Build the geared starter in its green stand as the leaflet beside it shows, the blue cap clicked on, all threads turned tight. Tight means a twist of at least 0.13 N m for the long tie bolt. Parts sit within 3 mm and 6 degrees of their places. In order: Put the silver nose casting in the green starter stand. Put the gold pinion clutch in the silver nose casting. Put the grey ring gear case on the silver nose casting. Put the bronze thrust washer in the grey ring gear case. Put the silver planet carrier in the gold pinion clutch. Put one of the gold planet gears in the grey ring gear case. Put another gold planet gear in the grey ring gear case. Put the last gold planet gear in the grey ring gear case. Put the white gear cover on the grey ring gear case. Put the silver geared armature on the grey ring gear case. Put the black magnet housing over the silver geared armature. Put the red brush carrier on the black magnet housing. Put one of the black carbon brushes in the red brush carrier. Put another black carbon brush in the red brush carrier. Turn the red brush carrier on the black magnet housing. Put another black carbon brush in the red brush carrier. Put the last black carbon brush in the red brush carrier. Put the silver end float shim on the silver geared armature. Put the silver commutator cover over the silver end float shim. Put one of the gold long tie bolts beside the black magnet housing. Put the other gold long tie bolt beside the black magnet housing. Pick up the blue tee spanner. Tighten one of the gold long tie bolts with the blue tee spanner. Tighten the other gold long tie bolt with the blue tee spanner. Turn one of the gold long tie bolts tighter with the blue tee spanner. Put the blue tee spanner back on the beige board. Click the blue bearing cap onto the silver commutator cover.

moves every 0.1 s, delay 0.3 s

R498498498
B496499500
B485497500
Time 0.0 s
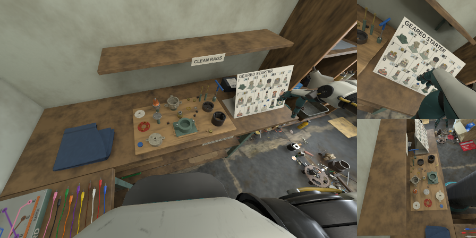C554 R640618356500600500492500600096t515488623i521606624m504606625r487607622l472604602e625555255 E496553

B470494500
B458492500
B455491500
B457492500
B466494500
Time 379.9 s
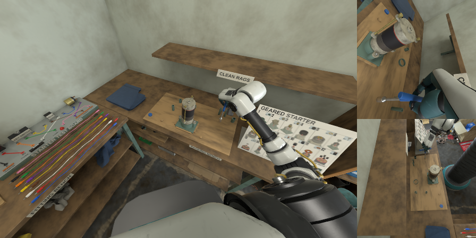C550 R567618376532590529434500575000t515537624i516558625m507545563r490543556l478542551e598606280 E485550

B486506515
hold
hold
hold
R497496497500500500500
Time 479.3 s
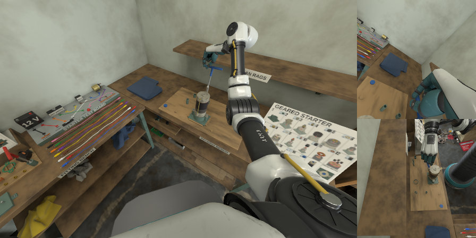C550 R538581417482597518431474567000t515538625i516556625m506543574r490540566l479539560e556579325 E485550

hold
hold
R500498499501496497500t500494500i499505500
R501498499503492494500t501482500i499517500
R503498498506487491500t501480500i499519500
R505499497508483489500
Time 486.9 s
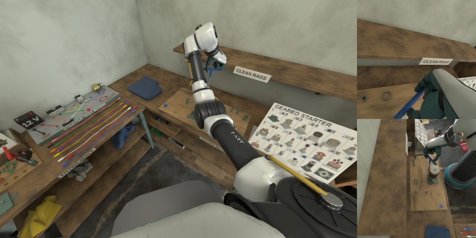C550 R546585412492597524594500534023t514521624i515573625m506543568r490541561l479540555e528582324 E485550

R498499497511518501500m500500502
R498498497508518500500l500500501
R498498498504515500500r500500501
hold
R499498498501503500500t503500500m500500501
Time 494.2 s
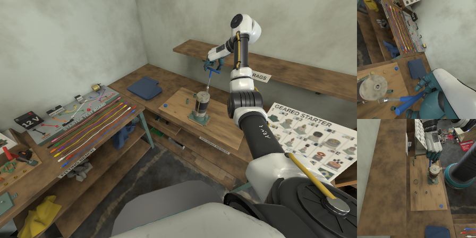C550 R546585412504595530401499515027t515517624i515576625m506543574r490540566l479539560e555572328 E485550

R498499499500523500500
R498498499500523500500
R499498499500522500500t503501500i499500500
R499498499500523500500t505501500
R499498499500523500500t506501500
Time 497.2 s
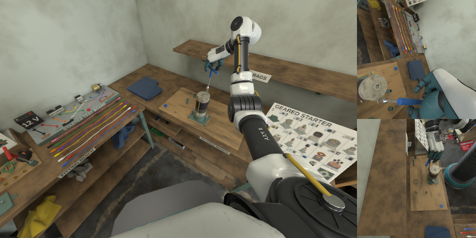C550 R545585411502592538400500506021t515522624i515573626m506543574r490540566l479539560e557577326 E485550

hold
hold
hold
R500499498
hold
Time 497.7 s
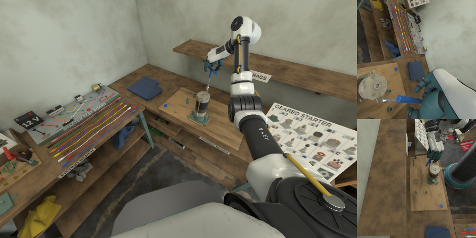C550 R545585411502592539400500505021t515522624i515572626m506543574r490540566l479539560e557577326 E485550

hold
hold
hold
hold
hold
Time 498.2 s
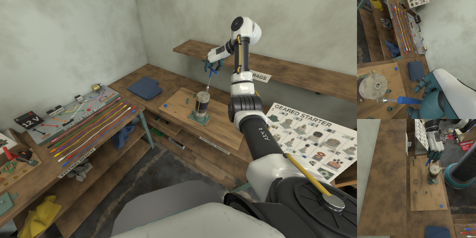C550 R545585411502592538400500505020t515522624i515572626m506543574r490540566l479539560e558577326 E485550

hold
hold
R500498499500494500500
R501498499500489500500
R501497499500491500500
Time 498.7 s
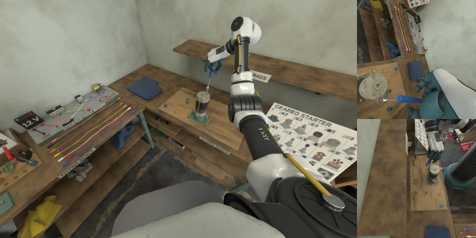C550 R545585411502592538400500505020t515522624i515572626m506543574r490540566l479539560e558577326 E485550

hold
hold
hold
hold
hold
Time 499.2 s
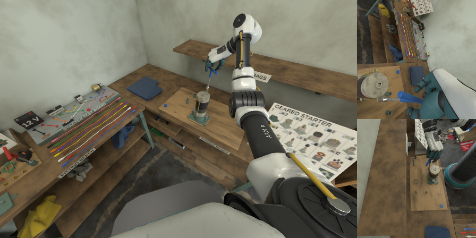C550 R546585411498592538400500495020t515522624i515572626m506543574r490540566l479539560e557573327 E485550

hold
Rt500505500i499494500
hold
Rt500505500i500493500
Rt500505500i501493500
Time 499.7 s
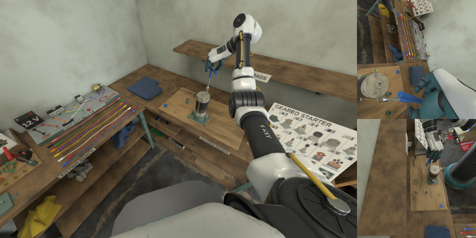C550 R546585411498592538400500495019t515523624i515570626m506543574r490540566l479539560e557573327 E485550

Rt500504500i501493500
Rt500504500i501493500
Rt500504500i501493500
Rt500505500i501493500
Rt500505500i501493499
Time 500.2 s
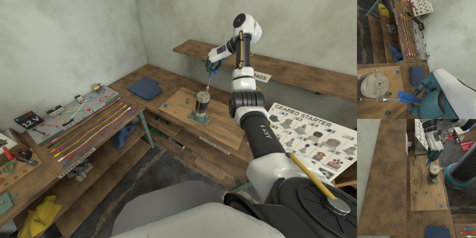C550 R546585411498592538400500495007t515530625i516560626m506543574r490540566l479539560e557573327 E485550

Rt500503499
Rt501508497i501491496m500500498r500500498l500501498
Rt501510497i501489496m500500497r500500497l501500497
R499496499t501510497i501491496m500500497l501500497
R498492499m500500497r500500497l501501497
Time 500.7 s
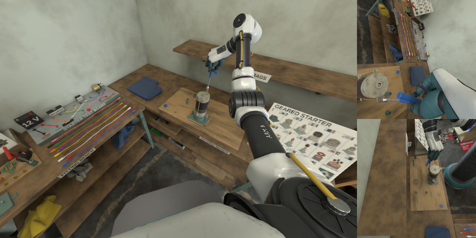C550 R546585411498592538400500495002t515532625i516555627m506543574r490540566l479539560e557573327 E485550

R498488498m500500497r500500497l501500497
R498486498m500500497r500500497l500500498
R499488498i502490497m500500497r500500497l500500498
R499492498
Rm500500497r499501497l500501498
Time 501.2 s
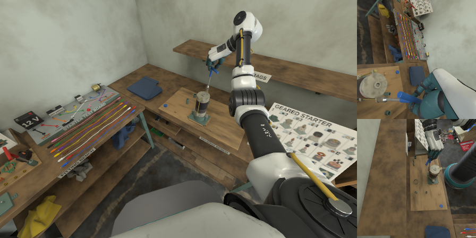C550 R545582411498592538400500495001t515533624i516555626m507543569r491540561l479539555e557570328 E485550

hold
hold
R497497496500502500500m500501498r500501499l500501499
R495495494501504500500
R493495491501507500500
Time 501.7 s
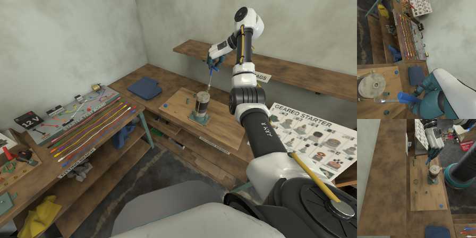C550 R545581411498592538400500495001t515533624i517555626m507544565r490541558l479541552e556569328 E485550

R492495488500509501500m500501499r500501499
R490497486500512501500
R489498485501514501500
R487498484501516501500
R486497483500516502500
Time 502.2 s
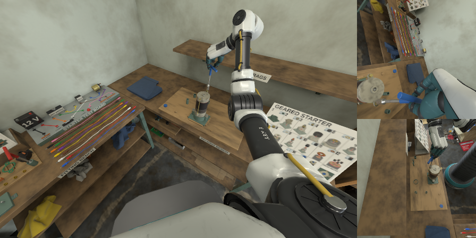C550 R543580408501592539400499505002t515533624i517555626m507545563r490542556l478542551e557576326 E485550

R485497483500517502500
R486498483501517501500
R486498484501516501500
R487498485500515501500
R489498487500513501500
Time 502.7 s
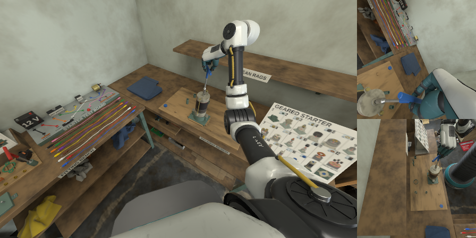C550 R537580400511592538407496536002t515533624i517555626m507545563r490542556l478542551e555591321 E485550

R491498488500511500500
R493498491500508500500
R494498493500506500500
hold
R498498497
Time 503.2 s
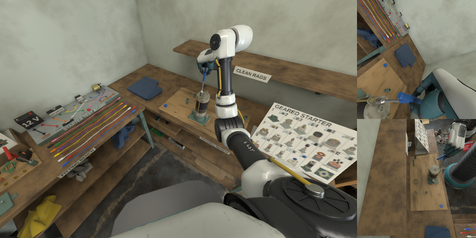C550 R532580395517592535416495554002t515533624i517555626m507545563r490542556l478542551e548596318 E485550

hold
hold
hold
R499498498500501500500
R499499497
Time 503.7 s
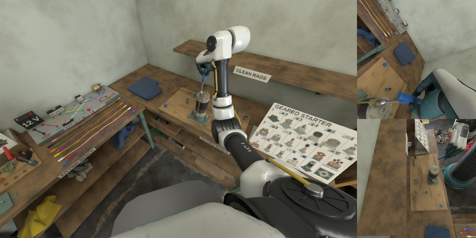C550 R532580394518592535418495557002t515533624i517555626m507545563r490542556l478542551e545598318 E485550

R498501496500502500500
R498502495
R498502495501502500500
R499502496501503500500
R499501496
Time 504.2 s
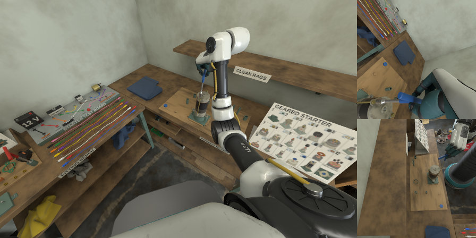C550 R531581393519592534419495559002t515533624i517555626m507545563r490542556l478542551e545598317 E485550

R498500497
R498499497500501499500
hold
hold
hold
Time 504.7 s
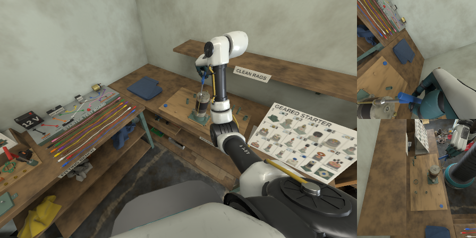C550 R531583392520592534421494561002t515533624i517555626m507545563r490542556l478542551e544601316 E485550

hold
R500498499
R501498498
R500499498
hold
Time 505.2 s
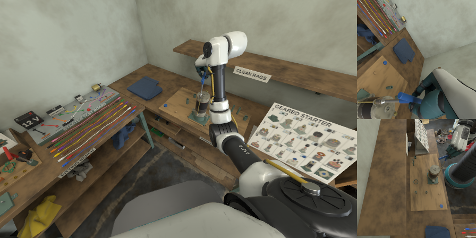C550 R531583392521592534421495562002t515533624i517555626m507545563r490542556l478542551e543601316 E485550

hold
R499499498
hold
Rt502508498r500501499
R499498499
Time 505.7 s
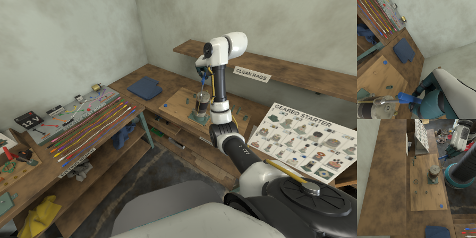C550 R532583392521592534421495562002t515533624i517555626m507545563r490542556l478542551e544601315 E485550

hold
hold
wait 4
R498498499500506500500
R498498499500512500500
R498498499500515500500
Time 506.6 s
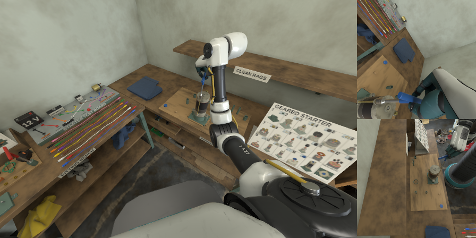C550 R532583392521592534421495562002t516533624i517555626m507545563r490543556l478542551e544601315 E485550

R498498500500515500500
R498498500500516500500
R499498500500516500500
R499498499500516499500
R499499499501514499500
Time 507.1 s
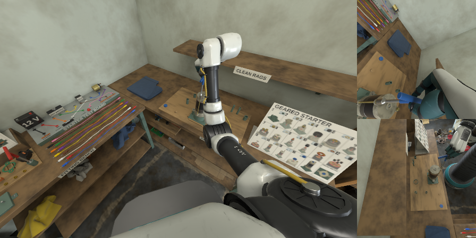C550 R532583392526592529434495575002t516533624i517555626m507545563r490543556l478542551e537602315 E485550

R498499499501509500500
R499499499500504500500
hold
hold
hold
